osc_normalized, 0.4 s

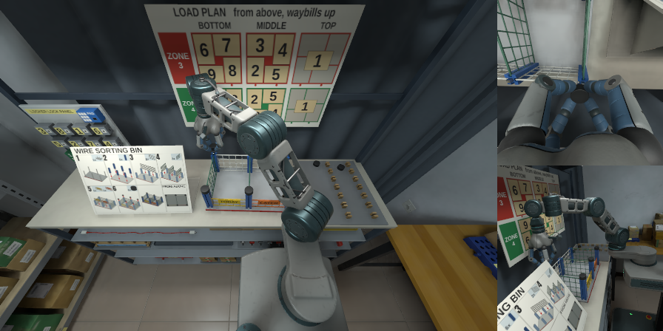R 557 335 1053, 3 0 -100, 67 74 2, 28, tips 0 -23 157, 23 0 157, 0 23 157, -24 0 157. Base. Camera 18 166 1553, 65 1 -76, 2 -100 0

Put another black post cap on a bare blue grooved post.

[0.010, 0.037, -0.100, 0.000, 0.000, 0.000, 0.84, 0.000, 0.000, 0.000, 0.000, 0.000, 0.000, 0.000, 0.000, 0.000, 0.000, 0.000, 0.000, 0.000, 0.000, 0.000]
